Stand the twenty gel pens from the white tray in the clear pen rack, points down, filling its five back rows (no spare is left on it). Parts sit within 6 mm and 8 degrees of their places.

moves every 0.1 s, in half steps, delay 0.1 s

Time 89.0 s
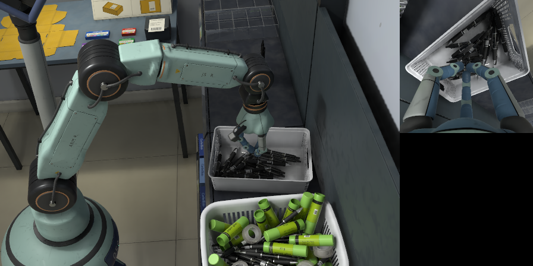C544 R518723462500600500470500596016t500482647i512507646m486508646e436639443

R495498508500560500500
R493496509500578500500
R493494511500592498500
R492494513500596498500
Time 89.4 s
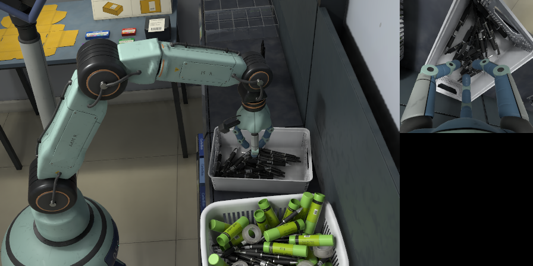C544 R517723464500600500519500598027t500478647i519511647m481511646e435638444

R490494513502600500500
R490494513502600500500
R492494513500600500500
R492494513500600500500
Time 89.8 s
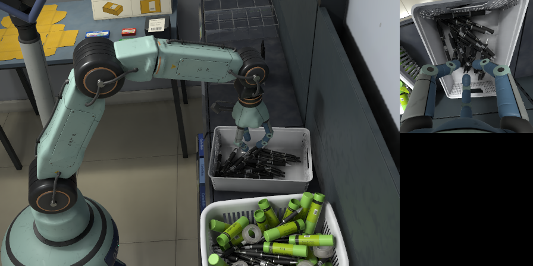C544 R515721467500600500580500560027t500478647i519511647m481511646e434637444

R492494513500600498500
R490494513500600498500
R490494513502598500500
R493494511502586500500
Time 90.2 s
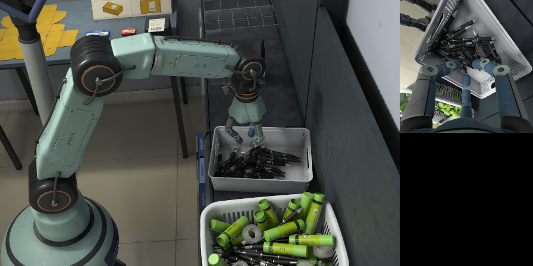C544 R513720470500600500599500489027t500478647i519511647m481511646e432637445

R495496509500574500500
R495498508500554500500
R497498506500534500500
R500498502500516500500
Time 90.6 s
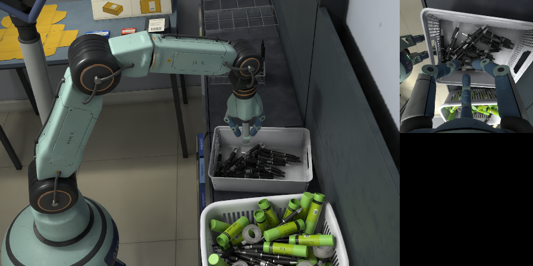C544 R512719472500600500582500443027t500478647i519511647m481511646e432636445

R500500500
hold
hold
R508500499500490500500
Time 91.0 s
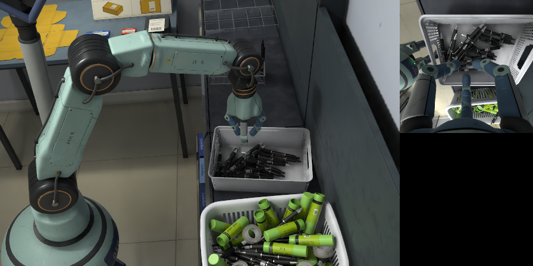C544 R512719472500600500580500440027t500478647i519511647m481511646e432636445

R517500496500476500500
R533500494500454500500
R545500491500434500500
R558502488500416502500
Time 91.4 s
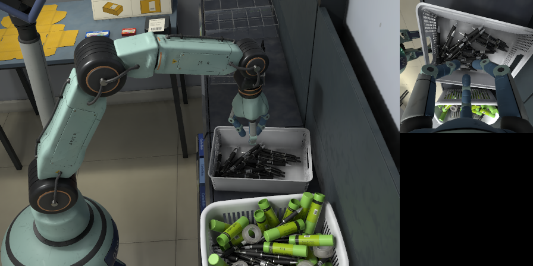C544 R518719470500600500595500469027t500478647i519511647m481511646e437639446

R562502485500408502500
R560502487500412500500
R550500487500426498500
R535500492500444498500
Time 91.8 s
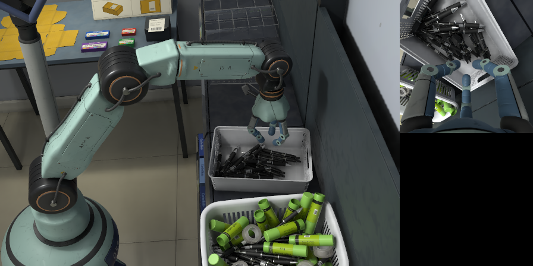C544 R531719467499600500595500531027t500478647i519511647m481511646e447647447

R521500494500466498500
R510500497500484498500
hold
hold
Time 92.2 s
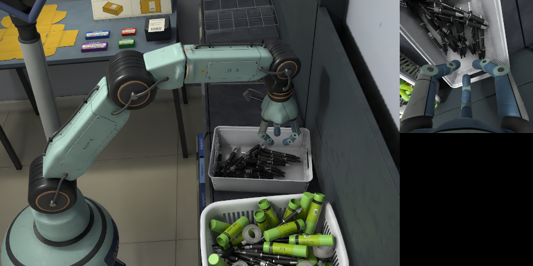C544 R533719467500600500589500546027t500478647i519511647m481511646e449649447

hold
R493512505493500505500t500503499i497498499m502499499
R485526508487498511500t500506498i493496497m506496498
R472544515476498515500t500502499i498499499m501499500
R462560520468498519500t500504499i495497498m504497499
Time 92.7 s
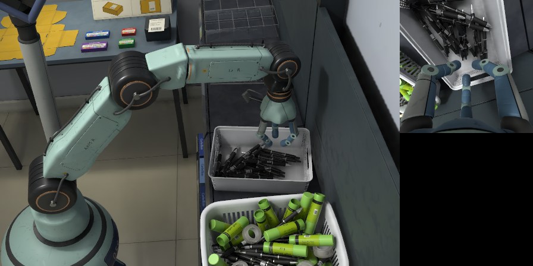C544 R531723468495600494588507546020t500482646i515509645m484509645e451652450

R462568520464496518500t500499501i501500501m499501501
R466568516468496517500t500503499i497498499m503498499
R479560512479498512500t500498501i503502502m498501501
R489548505489502507500t500498501
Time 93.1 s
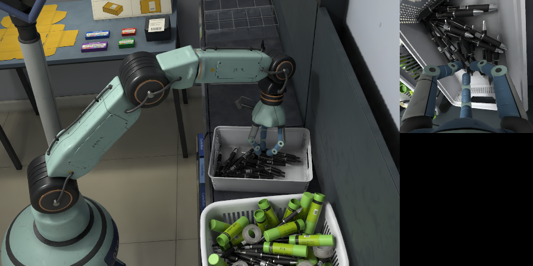C544 R523737471483594470585530544017t500483645i514508645m485508645e456659459

R498534500502506502500
R506524497514510500500m499501501
R511516493520514498500
R513510493520516498500
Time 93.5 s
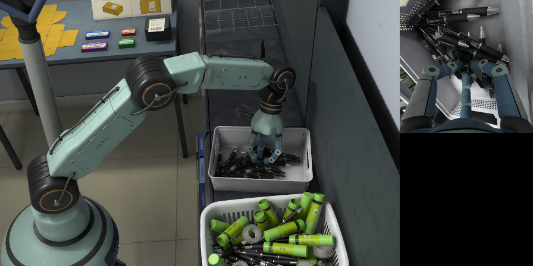C544 R523744471480595475587529540022t500481647i517510647m483510646e458661457

R508506497514512498500
R504504498508508499500
R502504500
R502504500502500500500
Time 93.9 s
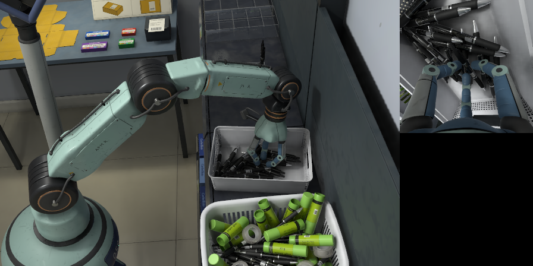C544 R525745471479597485590525536021t500481647i517510647m484509646e458661454

hold
hold
R500504500t500504500i497498500m501500501
R500506500t500505500i496497500m503499501
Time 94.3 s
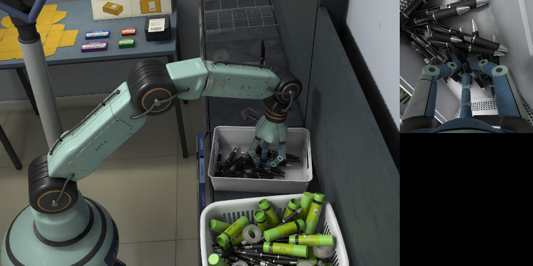C544 R525745471479597485590524536021t500481647i517510647m484508646e458661454

R498506500500500500500t500505500i495497500
R498504500t500505500i499500500m503499501
Rt500506499m503499501
Rt500506499
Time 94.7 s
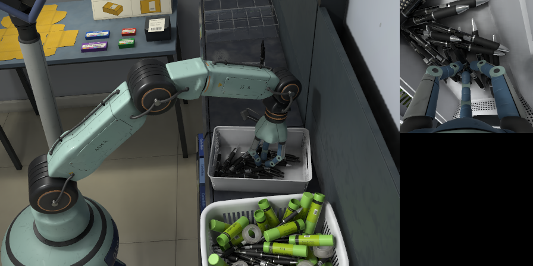C544 R525745471480597485590524536013t500486647i515509648m488506646e458661454

Rt500506499m499502501
Rt500506500m498502501
Rt500506500
Ri498498499m499501501
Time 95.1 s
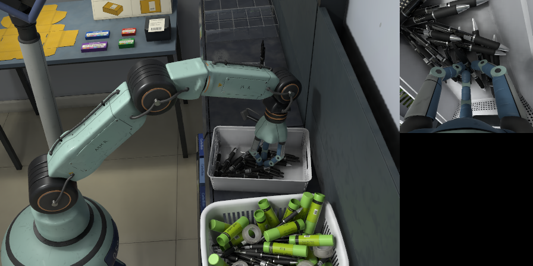C544 R525745470480597486590524536010t500490648i516510648m490505646e458661454

Rt500504497i493495497m503498499
Rt500507495i489493494m507496496
Rt500508494i487492493m508496495
Ri488492494
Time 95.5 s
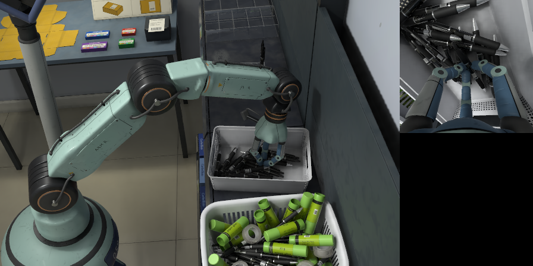C544 R525746471480597486590524536007t500492647i515510647m492504645e458661454

R500494500t500504498i491494496m503499499
R500486500502500498500t500504498
R500464500505500492500i492493496
R500440500510500485500
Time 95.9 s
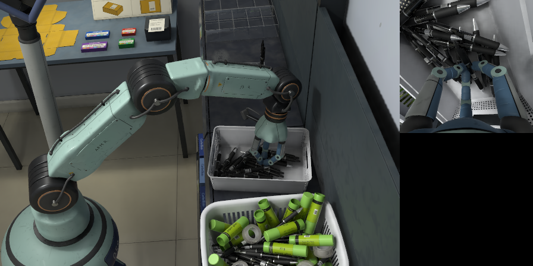C544 R525744471481597487590523536007t500492646i515511647m492503645e457658453

R498422498514500479500
R496418498517498478500
R496434498514498481500
R498458498510500487500
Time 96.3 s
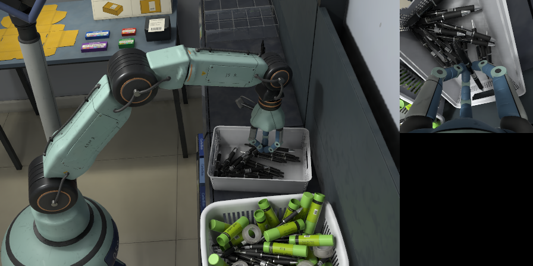C544 R525727471496600497592505538007t500492646i515511647m493503645e445646448

R500482500
R502494500502500498500
hold
R500500500
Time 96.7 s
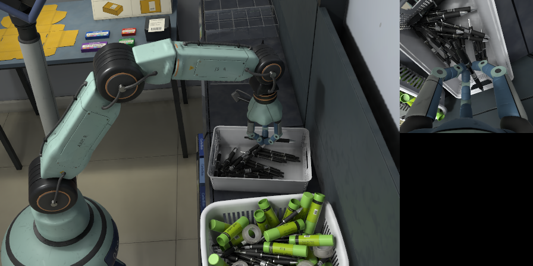C544 R525724471500600500592500538007t500492646i515511647m493503645e443644447

R500500502498498500500
R499500510494490499500
R498500520486480496500
R496500538475464491500
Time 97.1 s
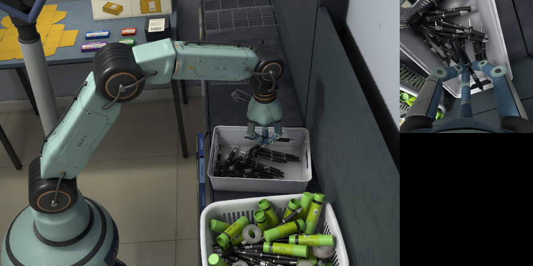C544 R525724472501600497590501543007t500492646i515511647m493503645e443644449

R494498554463448486500i493492496m504500498
R492496568452434483500
R493494578446424482500
R493494582441422483500t500506497i491492495m505499498
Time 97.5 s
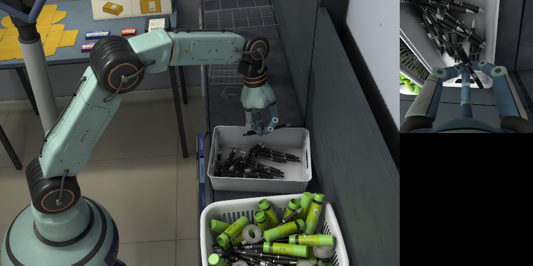C544 R524723483518594471566511575007t500492646i515510647m493503644e439645461

R493494580439422483500i490492495
R493494580438422483500t500507496i489491494m507498497
R493494578440426481500
R494494576438428481500
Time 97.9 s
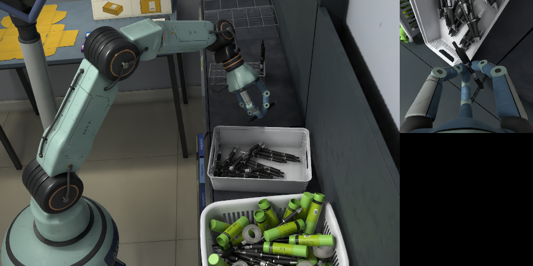C544 R524721500552571453519545588006t500492646i515510647m493503644e434646473

R494494576436428481500
R495494578436430481500
R495494578434430481500
R495494580434430479500
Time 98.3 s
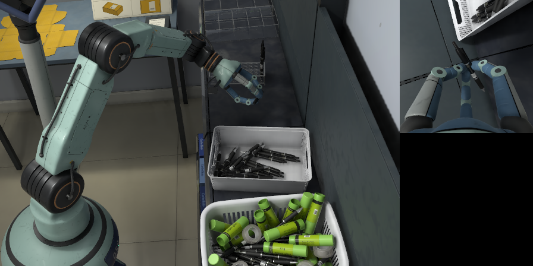C544 R524719517583540462487581557006t500492646i515510647m493503644e430648480

R495494582434432475500
R495494584437434473500
R494494586437434471500
R496494586439436467500
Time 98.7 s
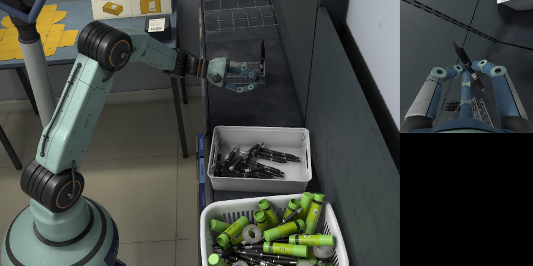C544 R523716536599513496487599503006t500492646i515510647m493503644e429650483

R498494586442436463500
R497496580450444464500
R494498568459452467500
R497498548471466475500
